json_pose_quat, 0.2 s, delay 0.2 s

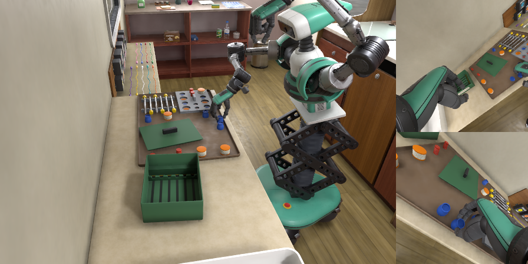R 486 87 36, -1 0 -100, 99 17 -1, 22, tips 15 27 125, 24 63 125, 6 64 125, -10 40 66, -21 39 59. L 399 351 483, 0 0 -100, -100 0 0, 5, tips 15 -32 124, 16 -60 125, 6 -44 75, -10 -40 66, -21 -39 60. Base. Camera 654 1378 779, -4 -84 -54, -100 5 0
{"right": {"position": [0.486, 0.087, 0.036], "rotation": [0.004, -0.644, -0.765, 0.001], "gripper": 0.022, "thumb": [0.015, 0.027, 0.125], "index": [0.024, 0.063, 0.125], "middle": [0.006, 0.064, 0.125], "ring": [-0.010, 0.040, 0.066], "little": [-0.021, 0.039, 0.059]}, "left": {"position": [0.399, 0.351, 0.483], "rotation": [0.001, -0.706, 0.708, 0.001], "gripper": 0.005, "thumb": [0.015, -0.032, 0.124], "index": [0.016, -0.060, 0.125], "middle": [0.006, -0.044, 0.075], "ring": [-0.010, -0.040, 0.066], "little": [-0.021, -0.039, 0.060]}, "base": [0.000, 0.000, 0.000]}

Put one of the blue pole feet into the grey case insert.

{"right": {"position": [0.492, 0.069, 0.086], "rotation": [0.004, -0.628, -0.778, 0.001], "gripper": 0.005, "thumb": [0.016, 0.042, 0.120], "index": [0.023, 0.057, 0.123], "middle": [0.006, 0.057, 0.122], "ring": [-0.010, 0.040, 0.062], "little": [-0.020, 0.039, 0.056]}, "left": {"index": [0.015, -0.061, 0.126], "little": [-0.021, -0.040, 0.060]}}
